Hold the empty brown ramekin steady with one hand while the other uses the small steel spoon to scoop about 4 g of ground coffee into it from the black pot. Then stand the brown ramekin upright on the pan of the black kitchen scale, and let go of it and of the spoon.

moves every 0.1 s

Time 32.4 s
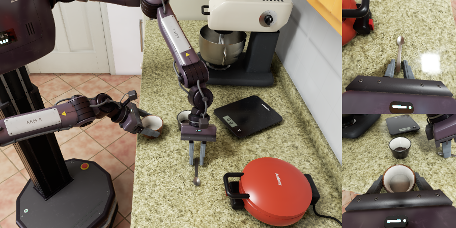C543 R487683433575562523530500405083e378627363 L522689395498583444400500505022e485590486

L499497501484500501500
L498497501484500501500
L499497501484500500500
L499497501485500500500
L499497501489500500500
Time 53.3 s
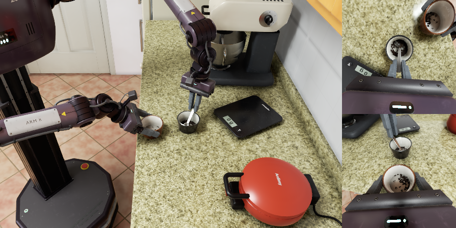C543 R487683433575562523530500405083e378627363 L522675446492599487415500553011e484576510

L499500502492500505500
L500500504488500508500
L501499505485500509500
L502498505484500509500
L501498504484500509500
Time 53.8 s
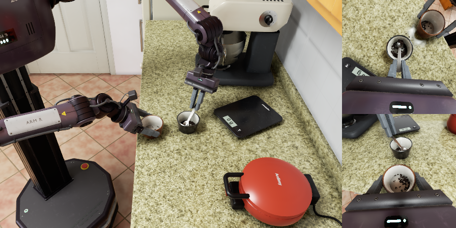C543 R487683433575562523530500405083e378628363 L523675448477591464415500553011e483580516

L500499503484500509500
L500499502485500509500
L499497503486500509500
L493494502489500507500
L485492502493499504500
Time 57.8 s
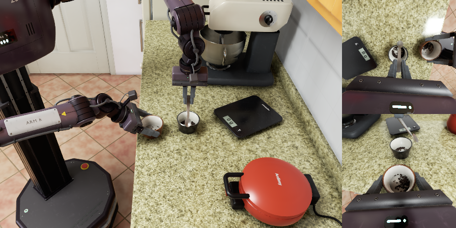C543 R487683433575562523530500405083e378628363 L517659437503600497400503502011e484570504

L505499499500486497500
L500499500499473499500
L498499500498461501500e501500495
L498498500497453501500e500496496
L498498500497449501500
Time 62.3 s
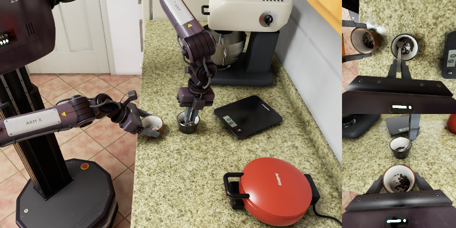C543 R487683433575562523530500405083e378628363 L517673429486599497597514520011e485573487

L492499501501518501500
L493499501501518501500
L493499502501518501500
L493499502501517501500
L493500502501517501500
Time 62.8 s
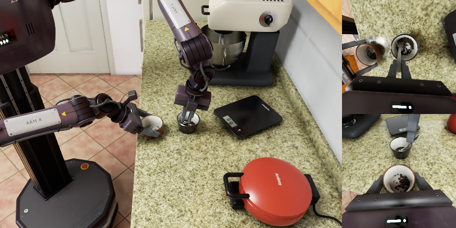C543 R487683433575562523530500405083e378628363 L514673430484599504598517486011e485571482

L493500503501518501500
L493499503501518501500
L494499503501518501500
L494499503501518500500
L494499504501518500500
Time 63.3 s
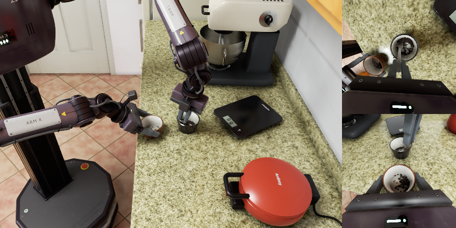C543 R487683433575562523530500405083e378628363 L511673431485598512587519454011e484569479

L494499504501518501500
L494500504501517501500e500505495
L495500504501517500500e500505496
L496500506502518500500
L496499505502518500500
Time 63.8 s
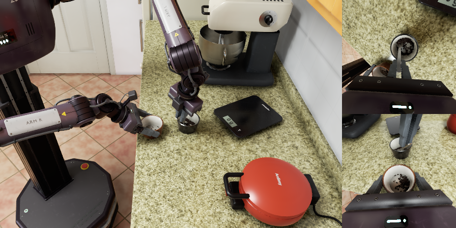C543 R487683433575562523530500405083e378628364 L509674434489598519565521427011e483569478

L495499505502518500500
L496499505501518500500
L496499505501518500500
L497499506501518500500e501503502
L497499506501518500500
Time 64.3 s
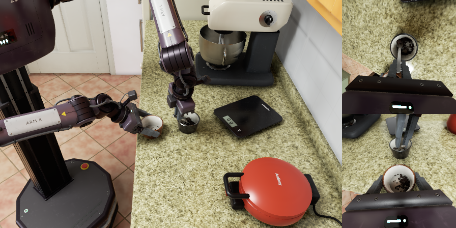C543 R487683433575562523530500405083e378628364 L508674436496597523536523410011e483567478

L497500506501518500500
L498499506501518499500
L498499506500518499500e501500505
L498498506500518500500e502503508
L499499506500518500500
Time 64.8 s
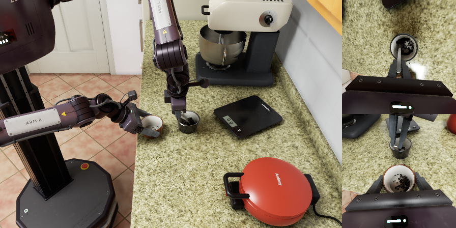C543 R487683433575562523530500405083e378628364 L508674439505597524506524403011e484566482

L500499506500518500500
L500499506500518500500e501500508
L500499506500518500500e502504511
L500499506500517500500e502505512
L501499506500517500500e502506512
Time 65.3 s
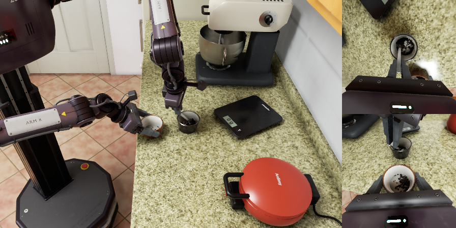C543 R487683433575562523530500405083e378628364 L509674443513597521469524408011e484566489

L502499505500518500500e501504511
L502499505500518499500e501504512
L502499505500518499500e501506514
L502499505500518500500e501508515
L503499504500518500500e500508516
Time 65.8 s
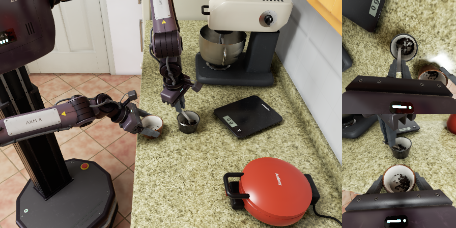C543 R487683433575562523530500405083e378627364 L511674446520597515440524424011e485568497

L503499504500518500500e500506512
L503499503500518500500e499506515
L503499503500518500500
L504499503500518500500e499507512
L504498502499516500500e499508512
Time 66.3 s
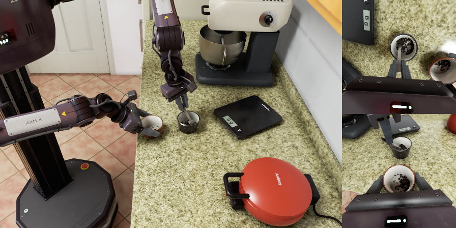C543 R487683433575562523530500405083e378628363 L513674447523597508419524447011e484571506

L502499502499512501500e499508510
L500498501499504503500
L497497500499494506500
L495496499499490507500
L494496499500491505500
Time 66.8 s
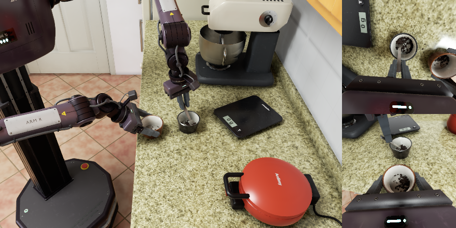C543 R487683433575562523530500405083e378627364 L514673448516599505414516451011e484573509

L495498500500494503500
L497499500
hold
hold
hold
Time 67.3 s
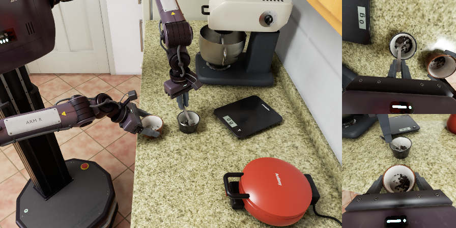C543 R487683433575562523530500405083e378627364 L513673448513599505417514447011e484573508

hold
hold
hold
hold
hold
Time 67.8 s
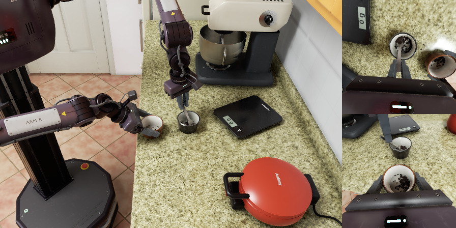C543 R487683433575562523530500405083e378627364 L513673448513599505417514447011e484573508

L497498500501498502500
L496497499501495504500
L497496499502491507500
L497495500504488510500
L498494500505488511500e503498474
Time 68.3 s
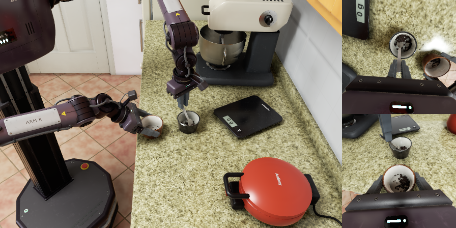C543 R487683433575562523530500405083e378627364 L512672448501600510423507437011e485574503

L500494499506488511500e503499470
L501495499506488511500e502502467
L500497499505490510500
L498499500500493503500
L496501501495496495500
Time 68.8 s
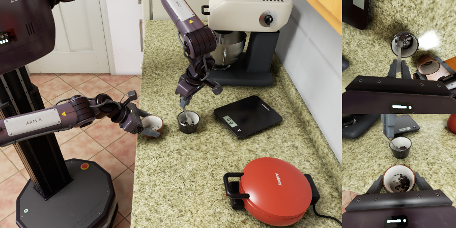C543 R487683433575562524530500405083e378627364 L513670447482597516436500423011e486574493

L494504501492498490500
L493505499489500487500
L494507496488500486500
L496507494489500487500
L498505493492500490500
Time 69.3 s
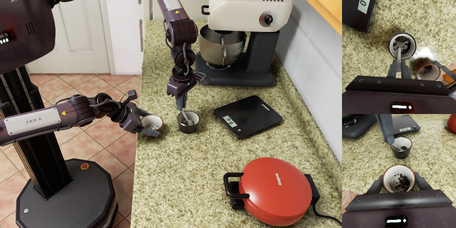C543 R487683433575562523530500405083e378627364 L511674446504600496437500422011e483576512

L500503493494500493500
L500502496496500495500
L498501499496500495500
L497500501493500491500
L495500503491500488500
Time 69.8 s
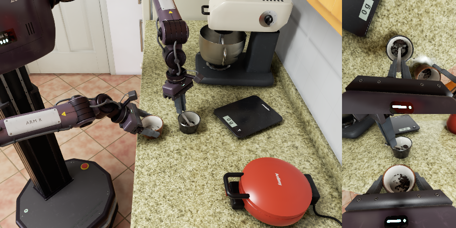C543 R487683433575562523530500405083e378627363 L511676444518597486437500422011e481578520

L494499504489500487500
L494498503488500486500
L495499502488500485500
L495500502489500485500
L495498502489500486500
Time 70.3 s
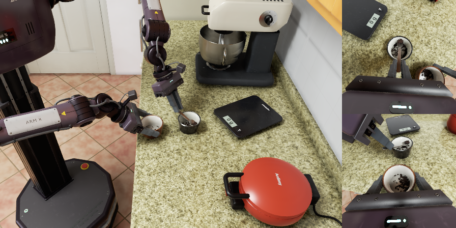C543 R487683433575562523530500405083e378627363 L508676446542584466437500422011e472582537

L495496502489501487500
L493494504492504490500
L491492506495508494500
L488494505497513497500
L487497506499517499500
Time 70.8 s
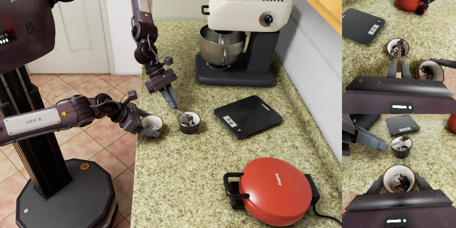C543 R487683433575562523530500405083e378627363 L505673449549572450429500430011e461583549

L486498505500518500500
L487498505501519501500
L487498504501519501500
L488498503500518500500
L488499503500518500500
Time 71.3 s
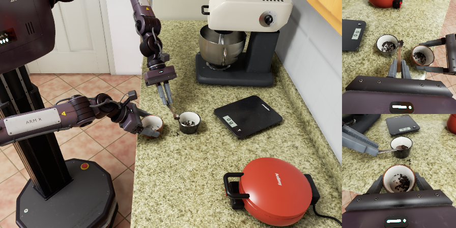C543 R487683433575562523530500405083e378627363 L498673451528572437409500459011e454582555

L489499502501519500500
L489498501501519500500
L489498500501518500500
L489499499501518501500
L489498498501518501500
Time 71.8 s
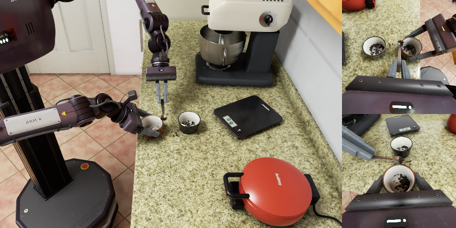C543 R487683433575562523530500405083e378627363 L493672452504573432400500494011e455582554

L490497498503514502500
L491496497506509504500
L492495496510503506500
L493494497514498508500
L494493496516496509500
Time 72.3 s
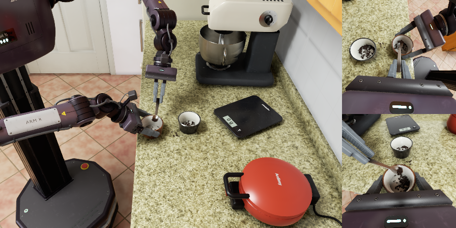C543 R487683433575562523530500405083e378627363 L489671450488582444401490506011e462582549

L495494496516495509500
L496494495515495509500
L495494495515495509500
L495494494516495509500
L495495494515496509500
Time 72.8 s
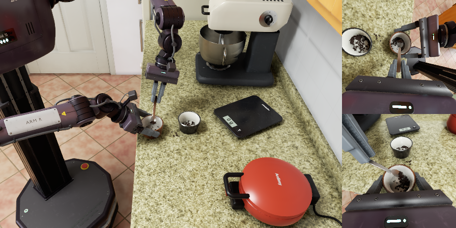C543 R487683433575562523530500405083e378627363 L487668448478591466404474493011e474581534

L497496495511497507500e517493471
L498497497507498504500e511493479
Re502500501 L498498499504499502500
Le503499494
hold
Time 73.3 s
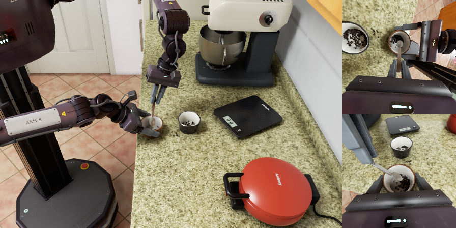C543 R487683433575562523530500405083e378628363 L486667446470593480407467484011e479580526

hold
hold
hold
hold
hold
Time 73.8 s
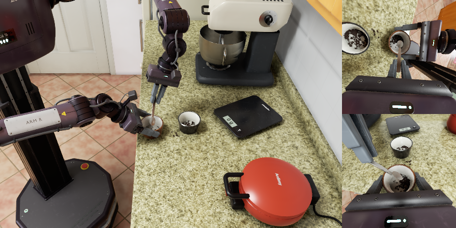C543 R487683433575562523530500405083e378627363 L486667446470593480407467484011e479579526

L500494500501500497500
L504489501502499493500
L513487502503498490500
L522488502504498489500
L530493502504498488500
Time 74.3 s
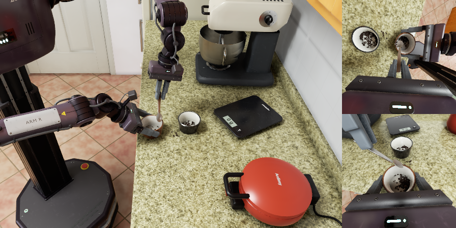C543 R487683433575562523530500405083e378627363 L492662447483597483404480481011e479577526

L535498501504498488500
L537500502504498489500
L535500503504498489500
L526499503503495491500
L515499504502492494500
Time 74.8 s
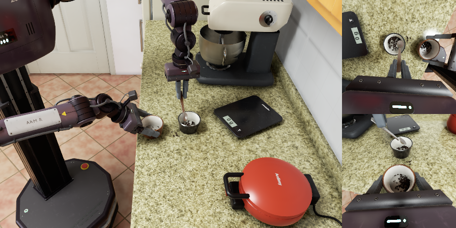C543 R487683433575562523530500405083e378627363 L510662448502599489403500476011e481576521

L503499506501488498500
L493500507500484501500
L490502505502484503500
L491504502504487505500e505496487
L496508497509493507500e511493468
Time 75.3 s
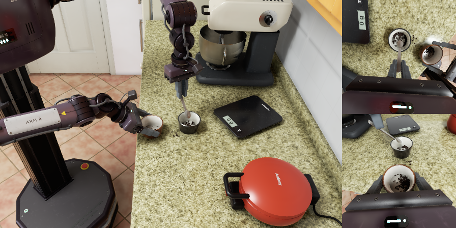C543 R487683433575562523530500405083e378627363 L510663451503600495413500451011e481576520

L501511493513497508500e514495453
L502513492513499507500
L502512493510500506500
L500510497504500502500
L500508499498500498500
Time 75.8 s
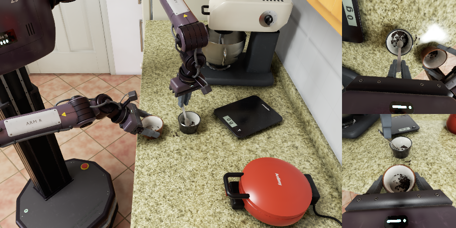C543 R487683432575562523530500405083e378627363 L512670447492599513414500448011e486576500

L500508501491500494500
L500507500487500492500
L501506498487500492500
L502505495489500493500
L502503495492500495500
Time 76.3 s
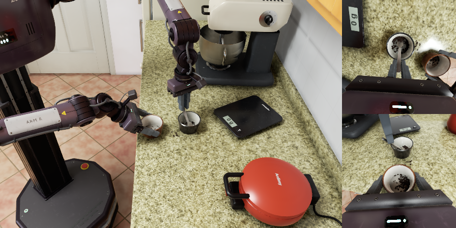C543 R487683433575562523530500405083e378628363 L513675447504600493415500448011e483578514

L501501496495500497500
L499501500493500496500
L496501503489500493500
L495499505486500492500
L495498506485500491500
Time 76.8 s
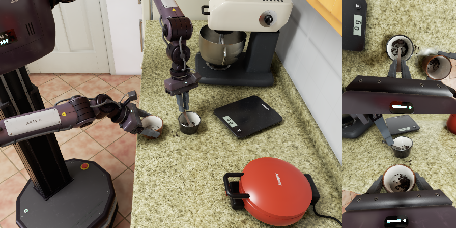C543 R487683433575562523530500405083e378627363 L513676447514596476415500448011e478581528

L496498504484500490500
L496499503484500490500
L497499502484500490500
L497498502484501490500
L495495504487502492500
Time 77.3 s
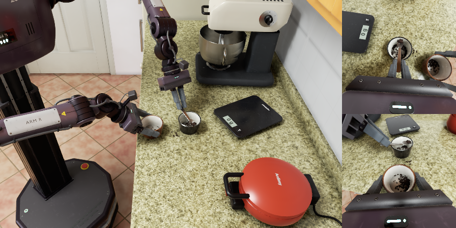C543 R487683433575562523530500405083e378627363 L512675449531581449414500448011e465583546

L492493504490504494500
L487494504495510497500
L482495504499515499500
L479497503500517500500
L478498502501518501500
